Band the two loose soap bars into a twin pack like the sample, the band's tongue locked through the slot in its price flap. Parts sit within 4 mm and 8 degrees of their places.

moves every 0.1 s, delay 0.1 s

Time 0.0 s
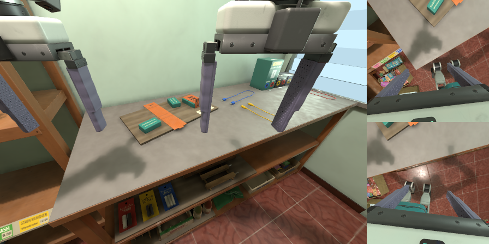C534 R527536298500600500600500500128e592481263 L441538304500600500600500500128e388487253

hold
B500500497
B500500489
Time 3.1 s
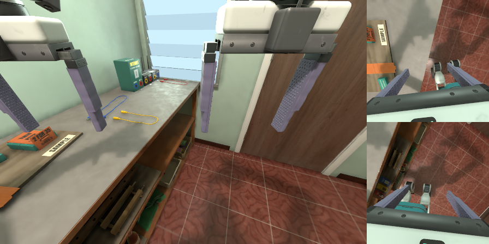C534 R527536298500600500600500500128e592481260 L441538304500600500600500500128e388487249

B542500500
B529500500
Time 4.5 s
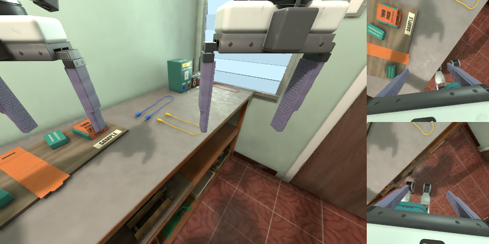C534 R526536298500600500600500500128e593481260 L441538303500600500600500500128e389488255

B506500561
B505500552
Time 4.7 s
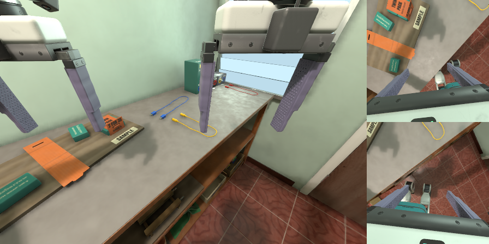C534 R526536298500600500600500500128e593481261 L440538303500600500600500500128e389488255

B504500541
R501500500 L501500500 B503500528
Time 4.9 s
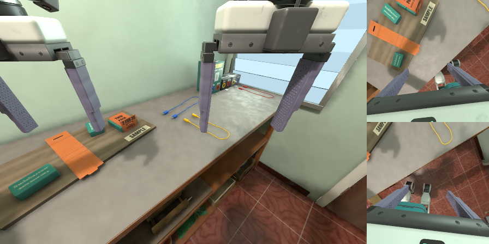C534 R527536299500600500600500500128e592481262 L440538304500600500600500500128e389488254

B501500514
R501500499 L502500501
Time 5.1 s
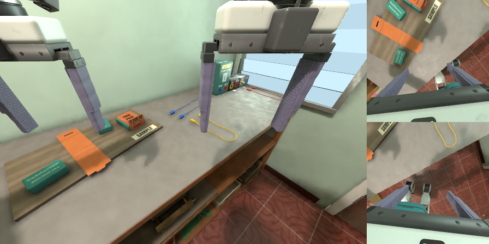C534 R527536298500600500600500500128e592481263 L441538304500600500600500500128e388488253

R501500499
hold
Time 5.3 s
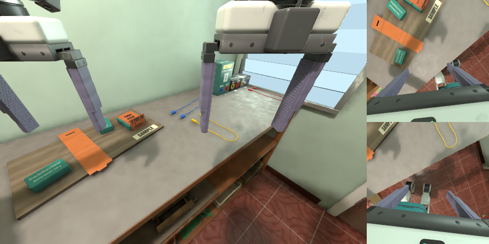C534 R527536298500600500600500500128e592482263 L441538304500600500600500500128e388487253

hold
hold
hold
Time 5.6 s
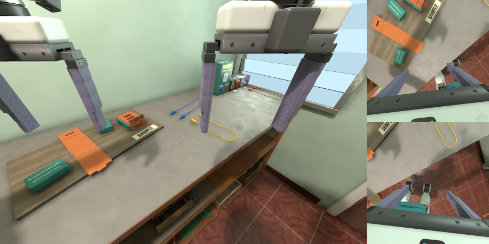C534 R527536298500600500600500500128e592482263 L441539304500600500600500500128e388487253

hold
L499499500
L495498500501498500500
L491497500501497500500
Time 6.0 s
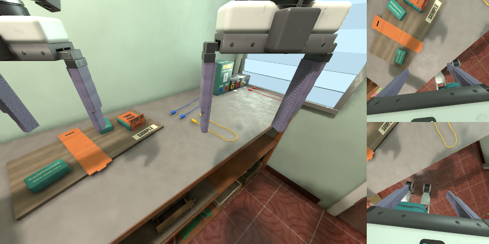C534 R527536298500600500600500500128e592482263 L441538304500600500600500500128e388487253

L487495499501495499500e494500489
L482493499502494499500e493499484
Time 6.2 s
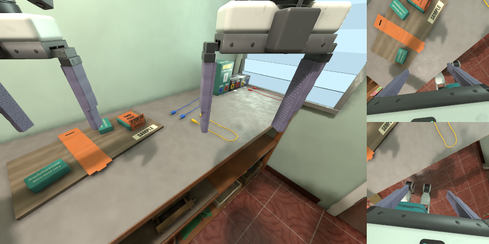C534 R527536298500600500600500500128e592482263 L438538304500600501600500503128e387488252

L478492499503493499500e491501481
L475492498503491498500e489503480
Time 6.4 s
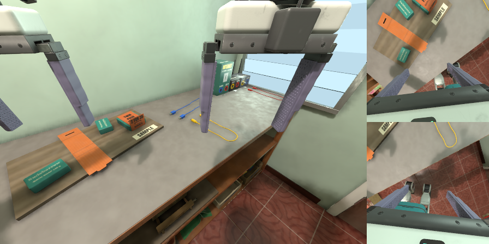C534 R527536298500600500600500500128e592482263 L434536304501600503600499508128e386487248

L472492496503490497500e487504477
L470492494503489497500e487506475
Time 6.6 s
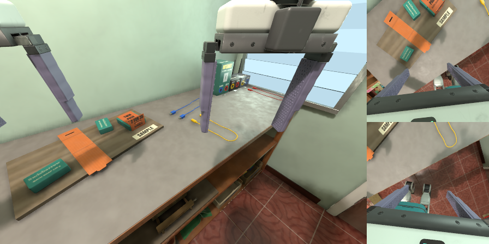C534 R527536298500600500600500500128e592482263 L428534303503600505599496516128e383488244

L468493492503489496500e486509474
L467495491503489495500e485513473
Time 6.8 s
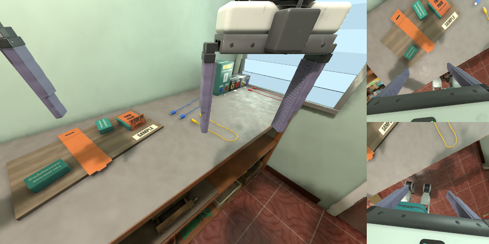C534 R527536298500600500600500500128e592482263 L421532302506600508597493524128e380490238

L467497489503489494500e485516473
L468499488503489493500e485519473
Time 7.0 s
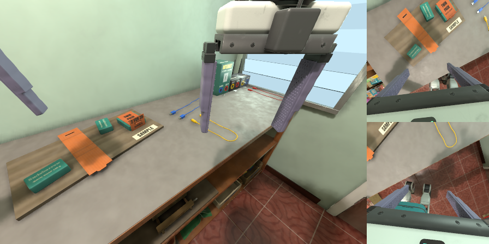C534 R527536298500600500600500500128e592482263 L414531300510599511594487531128e376493232

L471502488502489492500e485522475
L474506488502490491500e485525478
